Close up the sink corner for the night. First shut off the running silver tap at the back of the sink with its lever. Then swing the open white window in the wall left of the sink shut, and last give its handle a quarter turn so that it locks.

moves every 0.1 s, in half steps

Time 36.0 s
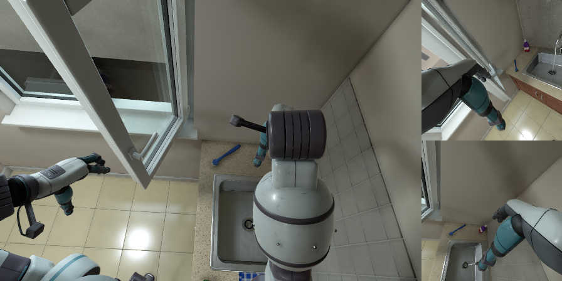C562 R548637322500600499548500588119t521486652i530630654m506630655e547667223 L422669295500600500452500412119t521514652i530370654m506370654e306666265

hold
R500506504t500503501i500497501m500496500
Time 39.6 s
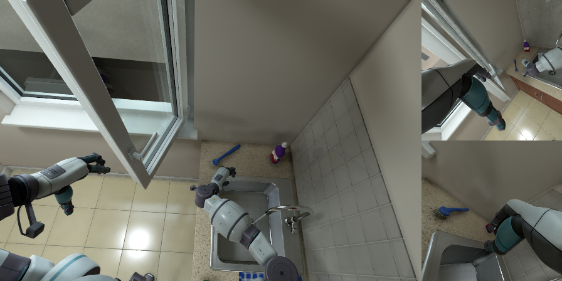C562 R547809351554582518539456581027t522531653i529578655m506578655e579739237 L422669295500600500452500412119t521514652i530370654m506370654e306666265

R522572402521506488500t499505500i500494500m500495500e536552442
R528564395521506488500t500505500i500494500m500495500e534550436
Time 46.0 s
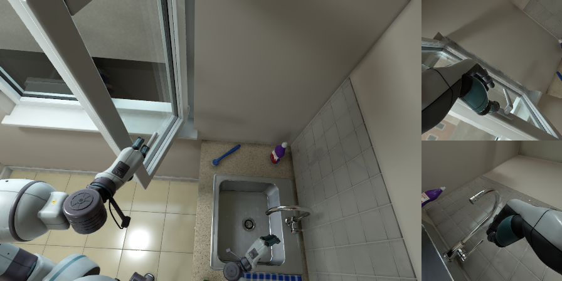C562 R598802273585541532525413543000t520552652i530564655m506562653e591758147 L450681326490580560446546430042t522473654i530411655m506411654e325656273

Rt501499500i501499500m499502501
R500502500
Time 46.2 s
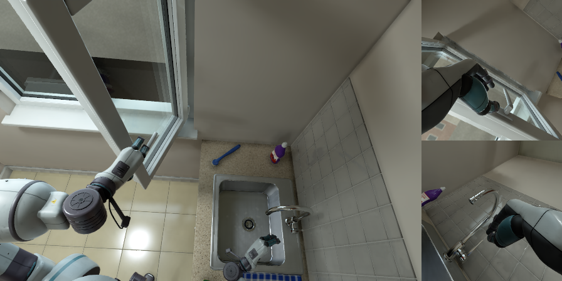C562 R598802273585541532525413543000t521551652i531565655m505563654e591758146 L450681326490580560446546430042t522473654i530411655m506411654e325656273

Rt500500499m500501500
hold
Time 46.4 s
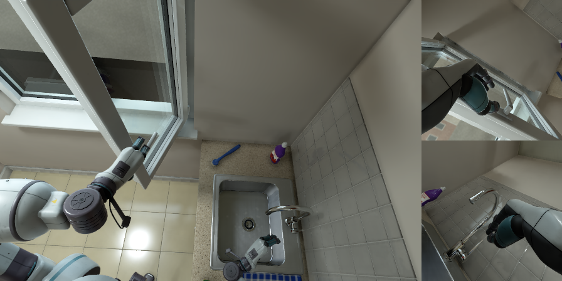C562 R598802273585541532525413543000t520550652i531565655m505563654e591758147 L450681326490580560446546430042t522473654i530411655m506411654e325656273

hold
Rt501499500i500502500m500502501 L491500504
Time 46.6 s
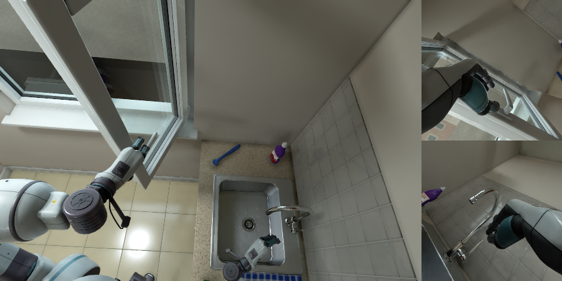C562 R598802273585541532525413543000t520550652i531564655m506563654e591758147 L450681326490580560446546430042t522473654i530411655m506411654e325656273

Rt500485502i501518503m500515502 L482498509503498499500
Rt501474502i502531502m500533502 L462498517504498496500
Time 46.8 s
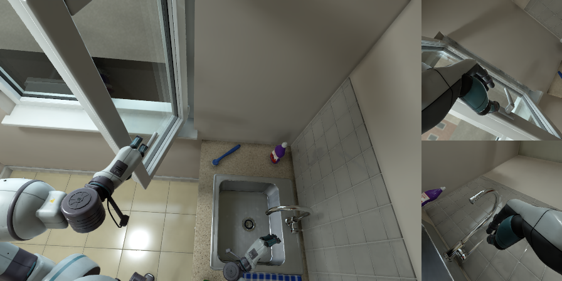C562 R598802273585541532525413543009t520543653i531574657m505572655e591758147 L448681327490579561447547430042t522473654i530411655m506411654e323657273

Rt501467501i499539501m500537501 L442498522508498493500
R498498499t500474500i498523498m500525499 L419500533512496490500
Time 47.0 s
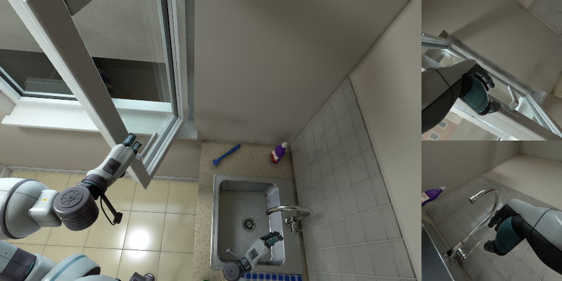C562 R598802273585541532525413543055t521522654i531599657m505597656e591758147 L442681330492577563448550431042t522473654i530411655m506411654e318661274

Rt500485499i498511497 L403504541515494487500e412582519
L400510549521492481500
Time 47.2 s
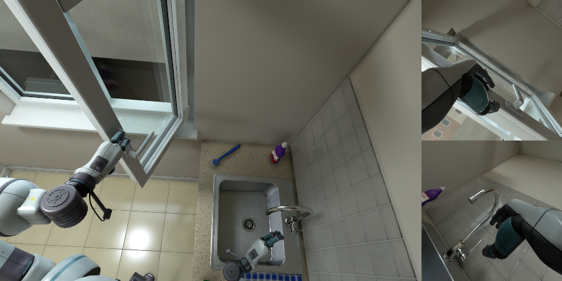C562 R598802272585541532525413543069t521513653i530603655m505602655e590758146 L432681334494574567452557433043t522473654i530411655m506410655e309668275

Rt501499500 L395514559525490477500
L399514564528490476500m499501500
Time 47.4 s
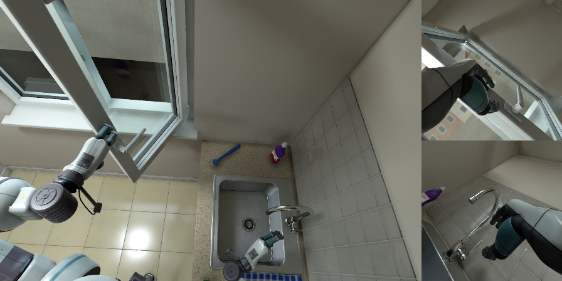C562 R598802273585541532525413543070t521512653i530604654m505603655e590758146 L422682341498568573460567437042t522473654i530411655m506410654e300679278

R500500500 L404514566529490478500
L412512570528490480500
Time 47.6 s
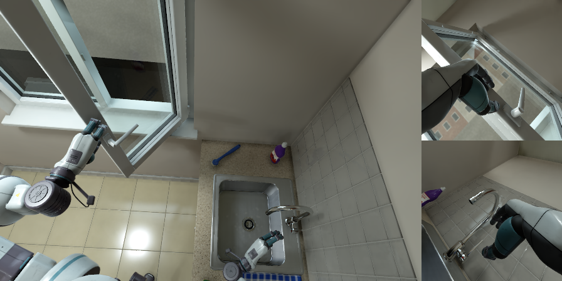C562 R598802273585541532525413543070t522513654i530604654m505603655e590758146 L413683347501561580467575443042t522473654i530411655m506411654e292692281

L415510576525490481500
L419510582522490482500
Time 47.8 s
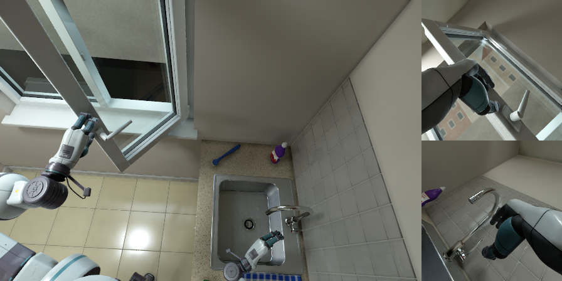C562 R598802273585541532525413543070t522513654i530604654m505603655e590758146 L405683355502554584474582449042t522473654i530411655m506411654e286706285

L419510587521492484500
L423508591521492484500
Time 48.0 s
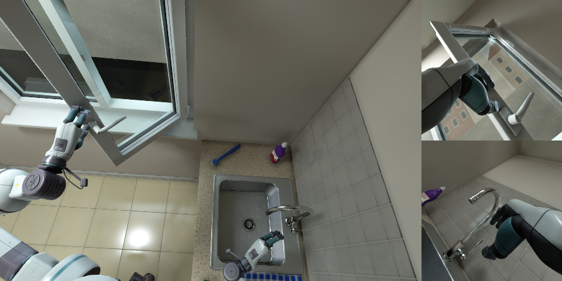C562 R598802273585541532525414543070t522513654i530604654m505603655e590758146 L397684364503547588480586454042t522473654i530411655m506411654e283720289

L428508596519492485500m500499500
L434506597518494487500
